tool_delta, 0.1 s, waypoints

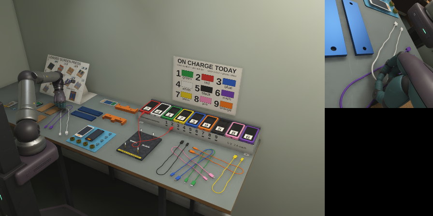R -675 973 1684, 0 100 0, 31 0 -95, 0, tips 18 40 106, 19 50 108, 6 45 63, -10 41 57, -21 41 52. Base. Camera 1802, 0 49 87, 100 0 0

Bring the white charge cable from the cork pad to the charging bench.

R500505468500500500500t504522483i506480483m500500499r499500500l500500500 B500501500
